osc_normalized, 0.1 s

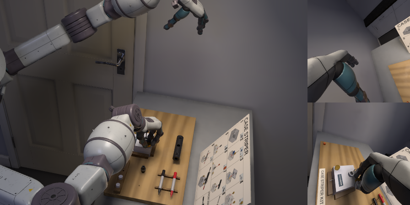R 773 -58 97, 4 2 -100, 88 47 4, 10, tips 21 42 153, 34 71 155, 9 73 155. L 939 195 477, -16 34 -93, -99 -4 16, 119, tips 21 14 152, 30 -130 154, 6 -130 154. Base. Camera 548 -1090 1157, 17 76 -63, 98 -17 6

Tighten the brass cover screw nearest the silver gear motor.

[0.000, 0.003, -0.004, 0.002, 0.007, -0.195, 1.00, 0.000, 0.018, -0.004, -0.002, -0.008, -0.004, -0.003, -0.009, -0.003, 0.000, 0.000, 0.000, 0.000, 0.000, 0.000, -1.00, 0.000, 0.000, 0.000, 0.000, 0.000, 0.000, 0.000, 0.000, 0.000, 0.000, 0.000, 0.000]
